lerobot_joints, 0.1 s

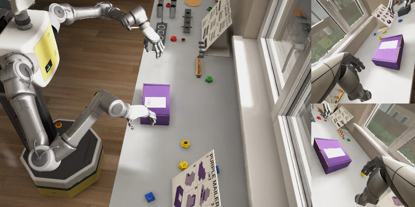R joints 33 57 -19 122 60 -77 21, 626 -281 985, 8 4 -100, 86 50 9, 69, tips 12 9 134, 25 94 135, 6 94 136, -11 94 131. L joints 37 60 -27 123 62 -71 21, 624 249 975, 7 -4 -100, -81 57 -8, 69, tips 12 -9 134, 25 -94 136, 7 -94 135, -11 -94 131. Torso joints 692. Base. Camera 753 -1117 2056, -5 67 -74, 100 10 2
{"right_j1.pos": 32.7, "right_j2.pos": 56.5, "right_j3.pos": -18.6, "right_j4.pos": 122.5, "right_j5.pos": 59.5, "right_j6.pos": -77.2, "right_j7.pos": 20.7, "right_grip.pos": 66, "right_thumb_x.pos": 11.7, "right_thumb_y.pos": 8.6, "right_thumb_z.pos": 133.6, "right_index_x.pos": 24.7, "right_index_y.pos": 93.6, "right_index_z.pos": 135.4, "right_middle_x.pos": 6.4, "right_middle_y.pos": 93.6, "right_middle_z.pos": 135.6, "right_ring_x.pos": -11.0, "right_ring_y.pos": 93.8, "right_ring_z.pos": 130.9, "left_j1.pos": 36.9, "left_j2.pos": 59.7, "left_j3.pos": -27.5, "left_j4.pos": 122.7, "left_j5.pos": 61.6, "left_j6.pos": -70.8, "left_j7.pos": 21.4, "left_grip.pos": 66, "left_thumb_x.pos": 11.7, "left_thumb_y.pos": -8.6, "left_thumb_z.pos": 134.1, "left_index_x.pos": 25.2, "left_index_y.pos": -93.7, "left_index_z.pos": 135.6, "left_middle_x.pos": 6.6, "left_middle_y.pos": -93.6, "left_middle_z.pos": 135.5, "left_ring_x.pos": -11.3, "left_ring_y.pos": -94.1, "left_ring_z.pos": 131.4, "t1.pos": 692.3, "forward.pos": 0.0, "left.pos": 0.0, "turn_left.pos": 0.0}

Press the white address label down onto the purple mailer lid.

{"right_j1.pos": 32.7, "right_j2.pos": 56.5, "right_j3.pos": -18.6, "right_j4.pos": 122.4, "right_j5.pos": 59.5, "right_j6.pos": -77.2, "right_j7.pos": 20.6, "right_grip.pos": 67, "right_thumb_x.pos": 11.5, "right_thumb_y.pos": 8.8, "right_thumb_z.pos": 133.5, "right_index_x.pos": 24.7, "right_index_y.pos": 93.8, "right_index_z.pos": 135.4, "right_middle_x.pos": 6.3, "right_middle_y.pos": 93.2, "right_middle_z.pos": 135.6, "right_ring_x.pos": -11.0, "right_ring_y.pos": 93.5, "right_ring_z.pos": 130.9, "left_j1.pos": 34.5, "left_j2.pos": 62.5, "left_j3.pos": -24.7, "left_j4.pos": 122.9, "left_j5.pos": 61.1, "left_j6.pos": -70.3, "left_j7.pos": 24.0, "left_grip.pos": 67, "left_thumb_x.pos": 11.3, "left_thumb_y.pos": -7.8, "left_thumb_z.pos": 134.3, "left_index_x.pos": 25.2, "left_index_y.pos": -93.9, "left_index_z.pos": 135.6, "left_middle_x.pos": 6.6, "left_middle_y.pos": -93.8, "left_middle_z.pos": 135.5, "left_ring_x.pos": -11.2, "left_ring_y.pos": -93.8, "left_ring_z.pos": 131.3, "t1.pos": 692.2, "forward.pos": 0.0, "left.pos": 0.0, "turn_left.pos": 0.0}
